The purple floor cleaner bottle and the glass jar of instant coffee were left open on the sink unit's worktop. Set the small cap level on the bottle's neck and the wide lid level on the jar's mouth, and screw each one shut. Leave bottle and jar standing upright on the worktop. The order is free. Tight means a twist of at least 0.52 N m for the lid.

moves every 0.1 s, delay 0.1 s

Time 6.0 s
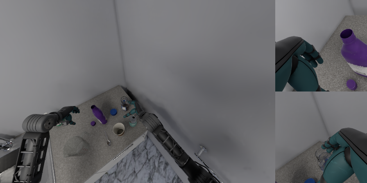C551 R482648327420557517521500598096t515488623i521606624m504606625r487607622e576651233 L400647313500600500510500401064t515493625i521414625m504414625r488413622e395638207

R500514500e500520503 L500514500e498519503
R500507500e500512502 L500507500e499511503
hold
hold
L500501500
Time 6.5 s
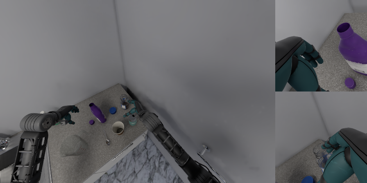C551 R488641327419557515518500598096t515488623i521606624m504606625r487607622e584646236 L406641311500600500513500401064t515493625i521414625m504414625r488413622e403633206

hold
hold
Lt500501500i500498500m500499500
Lt500506500i501492501m500495500r500511498
Lt500513500i502486501m501489501r500529487
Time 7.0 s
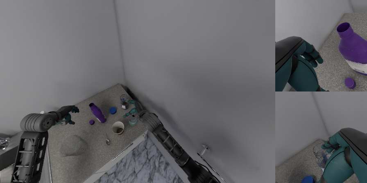C551 R488641327419557515518500598096t515488623i521606624m504606625r487607622e584647236 L406641311500600500513500401068t515495625i521410626m504412625r488416621e403633206

Lt500516499i502486500m502484501r502543465
Lt500513498i502490498m502486500r503533452
Lr502514461
hold
hold
